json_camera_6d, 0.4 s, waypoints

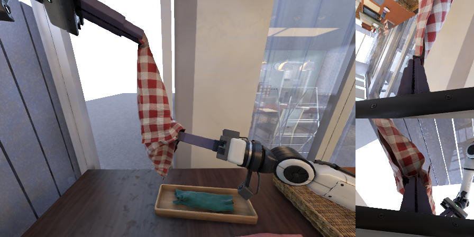R -6 47 339, -92 -19 35, -31 -21 -93, 2. L -98 -202 288, 85 23 47, -52 26 81, 2. Base. Head 0 17. Camera 574, 0 -95 -30
{"right": {"position": [-0.006, 0.047, 0.339], "rotation": [-0.253, 0.958, -0.135, -0.313, -0.213, -0.925], "gripper": 0.002}, "left": {"position": [-0.098, -0.202, 0.288], "rotation": [-0.062, 0.937, -0.343, -0.521, 0.263, 0.812], "gripper": 0.002}, "base": [0.000, 0.000, 0.000], "head": [-0.002, 0.302]}

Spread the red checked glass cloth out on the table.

{"right": {"position": [0.016, -0.004, 0.329], "rotation": [-0.303, 0.788, -0.535, -0.348, -0.614, -0.708], "gripper": 0.000}, "left": {"position": [-0.120, -0.153, 0.299], "rotation": [0.034, 0.884, -0.466, -0.495, 0.420, 0.760], "gripper": 0.005}, "base": [0.000, 0.000, 0.000], "head": [-0.002, 0.304]}
